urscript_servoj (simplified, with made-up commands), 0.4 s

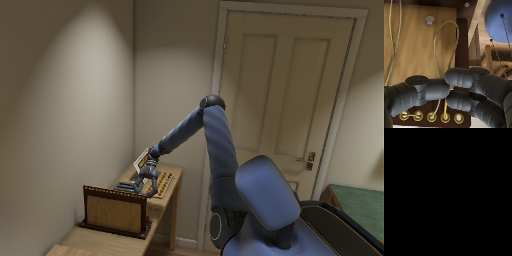R joints 13 125 -78 92 15 72 -37, 310 -855 190, 31 65 -70, -91 42 -1, 0, tips 0 -9 158, 15 6 159, -15 8 160. Torso joints 646. Base. Camera 442 475 1073, -26 -91 -33, -97 25 7
servoj([0.2348, 2.1841, -1.3640, 1.6057, 0.2675, 1.2560, -0.6508])
rq_move(255)
set_thumb([0.000, -0.009, 0.158])
set_index([0.015, 0.006, 0.159])
set_middle([-0.015, 0.008, 0.160])
set_torso([0.646])
set_base([0.000, 0.000, 0.0000])

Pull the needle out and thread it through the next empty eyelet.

servoj([0.3668, 2.1732, -1.3861, 1.6170, 0.2674, 1.3329, -0.5828])
set_thumb([0.000, -0.008, 0.156])
set_index([0.015, 0.005, 0.158])
set_middle([-0.015, 0.004, 0.158])
set_base([0.000, 0.000, 0.0001])
